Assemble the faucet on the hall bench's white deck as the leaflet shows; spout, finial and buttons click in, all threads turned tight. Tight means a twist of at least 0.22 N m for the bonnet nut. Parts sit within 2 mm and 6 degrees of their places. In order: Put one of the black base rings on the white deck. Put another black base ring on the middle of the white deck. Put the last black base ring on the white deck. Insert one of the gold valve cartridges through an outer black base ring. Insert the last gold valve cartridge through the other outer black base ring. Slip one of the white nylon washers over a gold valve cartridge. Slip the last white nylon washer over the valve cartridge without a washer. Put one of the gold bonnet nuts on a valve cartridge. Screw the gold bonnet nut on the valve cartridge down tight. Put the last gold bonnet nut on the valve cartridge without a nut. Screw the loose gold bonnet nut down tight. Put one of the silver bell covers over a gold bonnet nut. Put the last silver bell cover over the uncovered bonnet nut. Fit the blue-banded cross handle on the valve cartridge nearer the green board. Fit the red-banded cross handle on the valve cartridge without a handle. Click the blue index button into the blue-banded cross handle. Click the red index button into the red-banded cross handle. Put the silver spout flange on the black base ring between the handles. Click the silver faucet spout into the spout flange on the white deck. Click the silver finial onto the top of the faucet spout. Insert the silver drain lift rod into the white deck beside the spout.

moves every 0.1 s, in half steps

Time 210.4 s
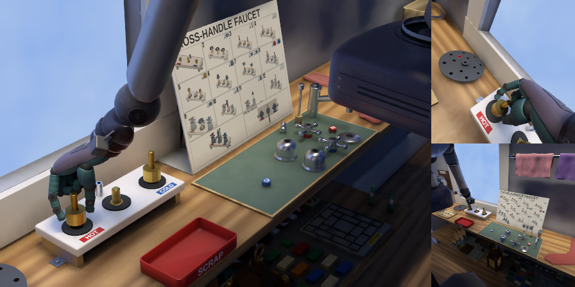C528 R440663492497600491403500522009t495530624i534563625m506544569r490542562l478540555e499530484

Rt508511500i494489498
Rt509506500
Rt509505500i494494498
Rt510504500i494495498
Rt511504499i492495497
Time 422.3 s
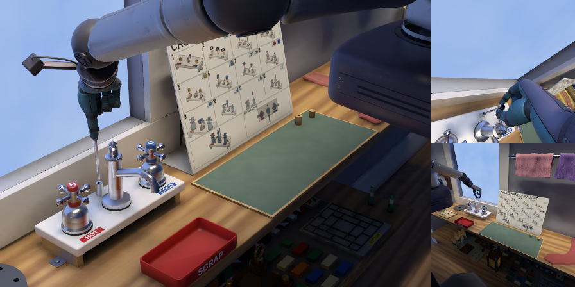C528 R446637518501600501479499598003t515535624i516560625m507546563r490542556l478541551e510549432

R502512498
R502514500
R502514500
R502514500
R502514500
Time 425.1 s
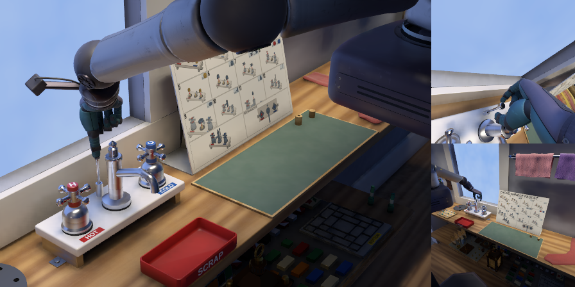C528 R446645518500600501479499598014t515527625i516567626m506544570r490541564l479539558e509555433

R502484500r500500502
R504470499m500500502r500500502l500500501
R507454497m500500502e506468487
R518436489
R534424477m500500502
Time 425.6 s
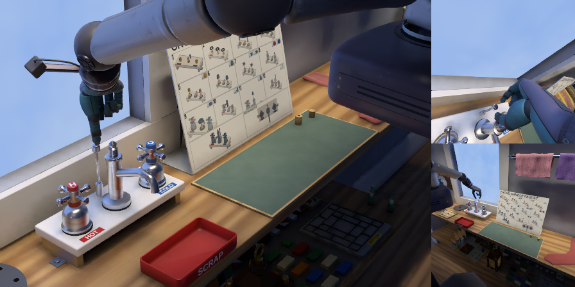C528 R447635517500600501479499598014t515527625i516567626m506544573r490541566l479539560e510549431

R557426460e546436442
R575436447
R585452438
R585464438
R575478445
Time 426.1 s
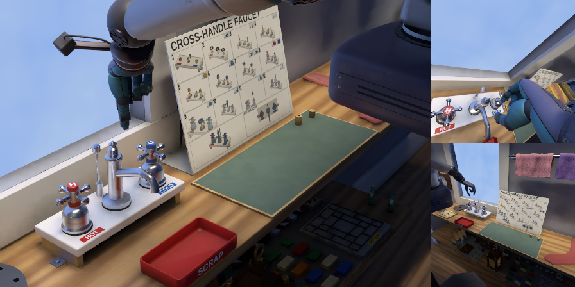C528 R462623506500600501479499598013t515527625i516567626m506544574r490541566l479539560e523535418

R564486453
R550496465e544492464
R536502475e535498471
R523508485e519502485
R513508492e509500493
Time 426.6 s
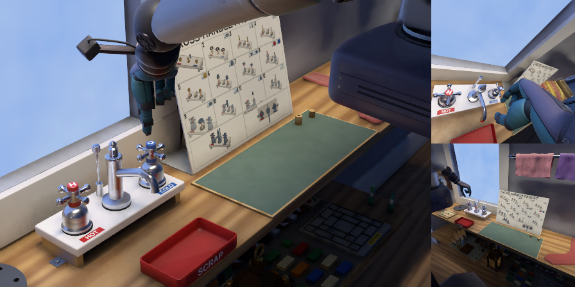C528 R472622498500600501479499598013t515527625i516567626m506544574r490541566l479539560e532532410

R507506497
hold
hold
hold
hold
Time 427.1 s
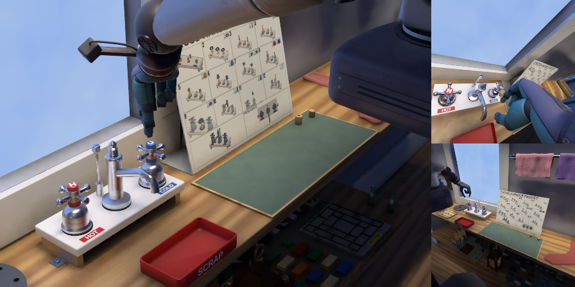C528 R473623497501600501479499598013t515527625i516567626m506544574r490541566l479539560e532532410

hold
hold
hold
hold
hold
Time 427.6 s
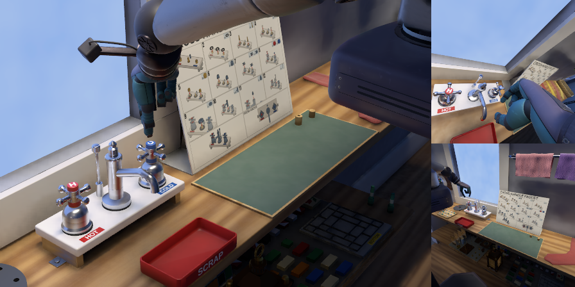C528 R473623497501600501479499598013t515527625i516567626m506544574r490541566l479539560e532532410

done
